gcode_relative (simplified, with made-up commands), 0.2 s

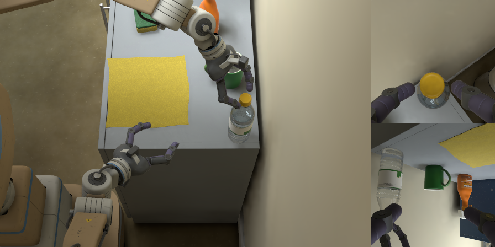R 457 117 159, 55 73 -41, -79 61 0, 72, tips 0 -45 146, 0 44 147. L 664 199 224, 48 -32 -81, -55 -84 0, 41, tips 0 29 146, 0 -29 147. Camera 537 -410 1321, -1 44 -90, 100 0 -1

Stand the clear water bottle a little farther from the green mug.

T1 G91 G1 X-0.3 Y0.0 Z0.1 A0.0 B0.0 C0.0 S72.3
T2 G91 G1 X3.0 Y-1.9 Z-4.2 A0.0 B0.0 C0.0 S39.4
T2 M100 (thumb) 0.0 2.1 1.0
T2 M100 (index) 0.0 -3.4 1.0
